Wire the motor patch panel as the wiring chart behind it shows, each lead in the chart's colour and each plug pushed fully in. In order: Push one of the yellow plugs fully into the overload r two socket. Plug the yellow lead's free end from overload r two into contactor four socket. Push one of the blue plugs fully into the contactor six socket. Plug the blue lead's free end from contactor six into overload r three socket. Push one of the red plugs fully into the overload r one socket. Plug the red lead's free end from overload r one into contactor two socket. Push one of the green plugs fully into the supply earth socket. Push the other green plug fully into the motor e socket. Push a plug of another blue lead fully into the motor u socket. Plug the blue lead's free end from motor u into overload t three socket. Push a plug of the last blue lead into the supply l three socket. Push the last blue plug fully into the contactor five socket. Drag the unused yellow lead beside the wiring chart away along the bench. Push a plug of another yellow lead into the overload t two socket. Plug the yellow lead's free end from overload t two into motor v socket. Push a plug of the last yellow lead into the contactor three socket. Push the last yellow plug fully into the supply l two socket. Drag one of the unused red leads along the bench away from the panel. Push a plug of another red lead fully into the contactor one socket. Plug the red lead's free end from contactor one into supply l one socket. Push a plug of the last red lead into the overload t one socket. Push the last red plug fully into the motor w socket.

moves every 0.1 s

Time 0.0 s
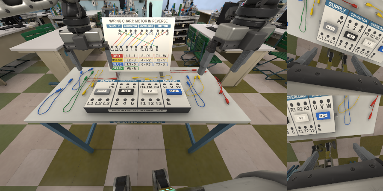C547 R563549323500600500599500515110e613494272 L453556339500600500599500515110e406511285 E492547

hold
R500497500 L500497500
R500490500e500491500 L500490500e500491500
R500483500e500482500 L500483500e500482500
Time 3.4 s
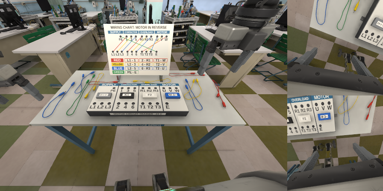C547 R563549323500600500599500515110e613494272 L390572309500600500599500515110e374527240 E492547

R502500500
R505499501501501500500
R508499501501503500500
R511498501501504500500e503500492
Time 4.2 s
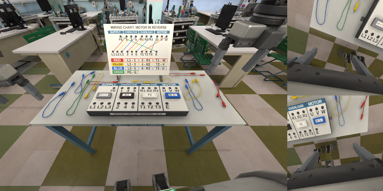C547 R572548324499600503600501506110e617496266 L390572309500600500599500515110e374527240 E492547

R524499500502507501500e509507485
R525501499502507501500e509508484
R526502498501507502500e510510484
R526503498501507503500e510513484
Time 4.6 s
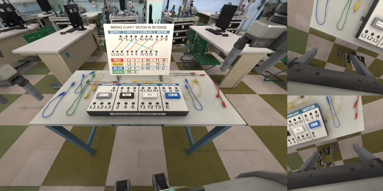C547 R584548324497600506600504494110e621500259 L390572309500600500599500515110e374527240 E492547

R526505497501507503500e510515484
R524508496501507503500e510517485
R522510496501506504500e510518486
R520513497500505505500e509519488
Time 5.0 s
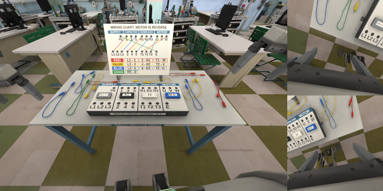C547 R594552322491599508598510485110e626507253 L390572309500600500599500515110e374527240 E492547

R517515498500504505500e508521491
R514517498499503505500e508524494
R510518499499502505500e507524497
R506519501499501505500e505523501
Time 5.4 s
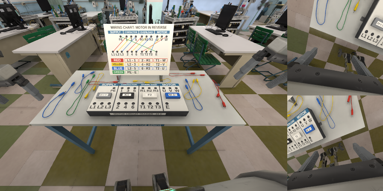C547 R599559322483598508597518481110e629517250 L390572309500600500599500515110e374527240 E492547

R502519502499500504500e504524504
R499519504499498504500e503523507
R495518506499497503500e502521510
R493517507498496503500e501518512
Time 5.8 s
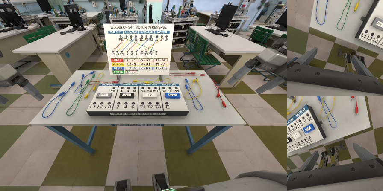C547 R598567324478597505596523483110e630526252 L390572309500600500599500515110e374527240 E492547

R491516508499495502500e500516514
R489514509499494501500
R488512510499494499500
R488509510499494498500e497509518
